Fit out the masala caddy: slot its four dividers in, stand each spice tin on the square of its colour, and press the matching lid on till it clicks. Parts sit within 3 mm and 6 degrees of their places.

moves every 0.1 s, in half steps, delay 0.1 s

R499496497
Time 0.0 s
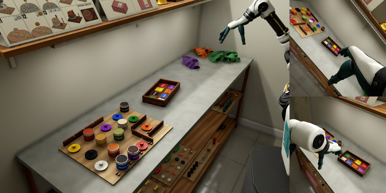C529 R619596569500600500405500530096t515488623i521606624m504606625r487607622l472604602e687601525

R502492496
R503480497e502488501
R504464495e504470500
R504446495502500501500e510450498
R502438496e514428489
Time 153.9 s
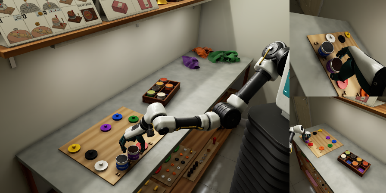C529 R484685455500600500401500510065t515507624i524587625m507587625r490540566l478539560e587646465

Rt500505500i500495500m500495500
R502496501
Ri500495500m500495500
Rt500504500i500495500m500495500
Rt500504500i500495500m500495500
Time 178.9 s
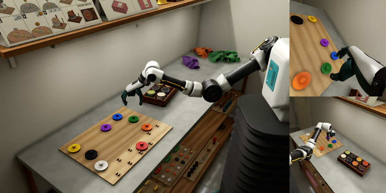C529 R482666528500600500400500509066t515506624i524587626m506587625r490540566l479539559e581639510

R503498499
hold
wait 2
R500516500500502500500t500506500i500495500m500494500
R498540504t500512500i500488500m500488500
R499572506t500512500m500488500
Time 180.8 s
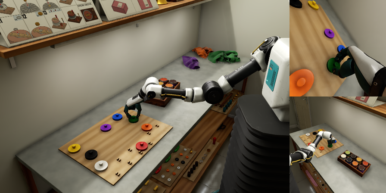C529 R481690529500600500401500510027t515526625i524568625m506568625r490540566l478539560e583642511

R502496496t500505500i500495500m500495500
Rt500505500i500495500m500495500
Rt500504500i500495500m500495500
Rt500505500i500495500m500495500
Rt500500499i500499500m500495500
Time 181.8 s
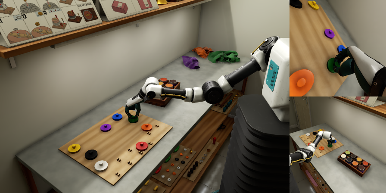C529 R481690529500600500401500510010t515534624i524560625m506558625r490540565l479539559e583642511

R504428502i498491497m499493497r500500497l501500497
R507402510t502514495r500500497
R517398530500502500500r500500497l500500498
R531412558500504500500t502516495r500500497l500500498
R544444583499504497500t502517494i498489496m500493497l500500498
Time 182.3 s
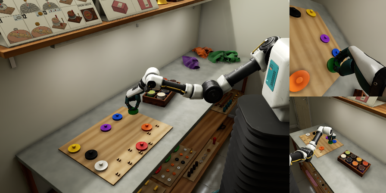C529 R482674532499600500401499511009t515535624i524560626m506557625r490540561l479539555e582641512

R550470599501506498500t503519493i497488496r500501497l500501498
R551488606501506498500t502514496i498490497m500495498
R553494607500506500500l500501499
R553494607500506500500t502514495i498490496r499501499l500501499
R553496605500506500500
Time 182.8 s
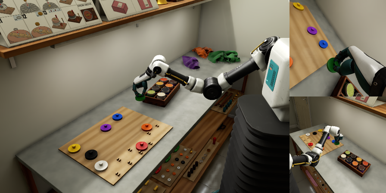C529 R492667554500600500401500515008t515535624i525560626m506557625r490541557l479540552e587644527

R553496605500506500500
R553496605500506500500r500502499l500501500
R549496597
R539496579500504500500
R529496553
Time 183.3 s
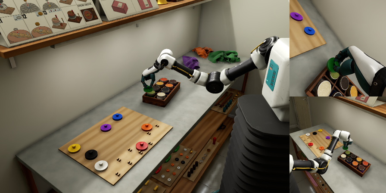C529 R504667580500600500402500520008t515535624i524560625m506557625r490543556l478542551e597645547

R515494524
hold
hold
hold
R501498498
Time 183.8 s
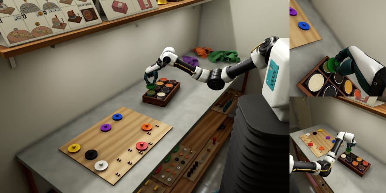C529 R508666587500600500402500521008t515535624i524560625m506557625r490543556l478542551e600644552

hold
hold
hold
R505502494504500506500
R510508492508500512500
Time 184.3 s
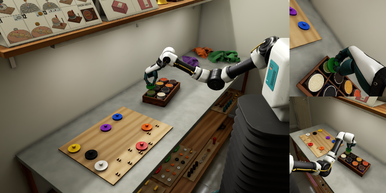C529 R508667587500600500402500521008t515535624i524560625m506557625r490543556l478542551e600644552

R518518490511500520500
R518518489513500525500
R518520489513500525500
R514516489511500520500
R508514493506500511500
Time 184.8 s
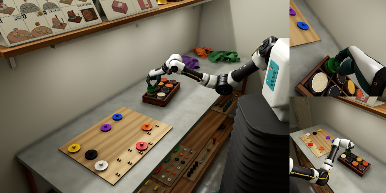C529 R510671585483598509404482520008t515535624i524560625m506557625r490543556l478542551e612652552

R502514496
R496512500498500499500
R492506503496500494500
R489502506491500485500
R490502507488500477500
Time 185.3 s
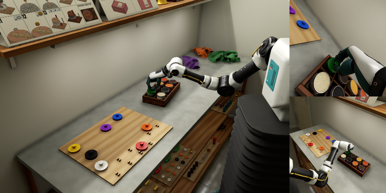C529 R510675586482598509404481520008t515535624i524560625m506557625r490543556l478542551e615654551

R491504505487500476500
R496506500489500480500t502515495i497489496
R496510498492500488500
R499514497
R501520498t502516495i498488496
